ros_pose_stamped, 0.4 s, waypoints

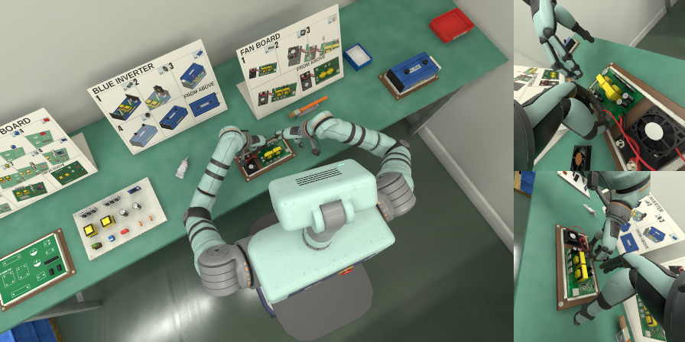R 393 -133 85, 0 0 -100, 65 76 0, 81, tips 13 -10 103, 18 89 104, 3 90 105. L 436 -28 30, 0 0 -100, -8 100 0, 0, tips 15 -33 91, 17 -42 92, 5 -37 62. Base. Camera 3 156 1177, 29 -12 -95, -40 -91 -1
right_pose: {position: {x: 0.3935, y: -0.1332, z: 0.0855}, orientation: {x: 0.344, y: 0.939, z: -0.002, w: 0.000}}
right_gripper: {position: 0.0806}
right_thumb: {thumb_x: 0.0126, thumb_y: -0.0103, thumb_z: 0.1033}
right_index: {index_x: 0.0178, index_y: 0.0890, index_z: 0.1043}
right_middle: {middle_x: 0.0034, middle_y: 0.0896, middle_z: 0.1053}
left_pose: {position: {x: 0.4361, y: -0.0285, z: 0.0299}, orientation: {x: -0.041, y: 0.999, z: 0.001, w: 0.001}}
left_gripper: {position: 0.0000}
left_thumb: {thumb_x: 0.0151, thumb_y: -0.0329, thumb_z: 0.0910}
left_index: {index_x: 0.0168, index_y: -0.0424, index_z: 0.0920}
left_middle: {middle_x: 0.0053, middle_y: -0.0365, middle_z: 0.0623}
base: {forward: 0.0000, left: 0.0000, turn_left: 0.000}

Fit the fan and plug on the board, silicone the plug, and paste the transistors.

right_pose: {position: {x: 0.3936, y: -0.1333, z: 0.0854}, orientation: {x: 0.344, y: 0.939, z: -0.003, w: 0.001}}
left_pose: {position: {x: 0.4363, y: -0.0281, z: 0.0210}, orientation: {x: -0.042, y: 0.999, z: 0.001, w: 0.001}}
left_thumb: {thumb_x: 0.0150, thumb_y: -0.0395, thumb_z: 0.0878}
left_index: {index_x: 0.0174, index_y: -0.0365, index_z: 0.0878}
left_middle: {middle_x: 0.0053, middle_y: -0.0365, middle_z: 0.0593}
base: {forward: 0.0001, left: 0.0001, turn_left: 0.000}
